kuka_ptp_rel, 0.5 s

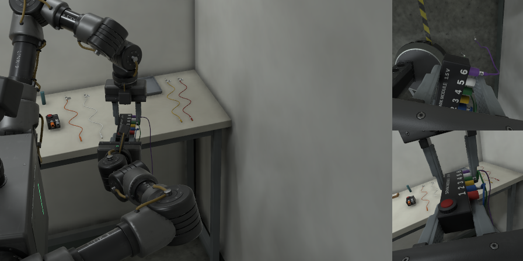R joints 98 -17 -103 102 1 -37 -77, 345 361 179, 16 97 -17, 99 -17 -1, 36. L joints -9 132 21 126 -68 38 46, 362 424 195, -2 -1 -100, 99 -17 -2, 48. Torso joints 595. Camera 299 -1111 1175, 14 82 -55, 99 -17 -1

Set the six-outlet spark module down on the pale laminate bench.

R: PTP_REL {A1 0.18, A2 0.02, A3 0.18, A4 -0.06, A5 -0.55, A6 0.26, A7 0.43}
R: GRIP(48.6)
L: GRIP(38.6)
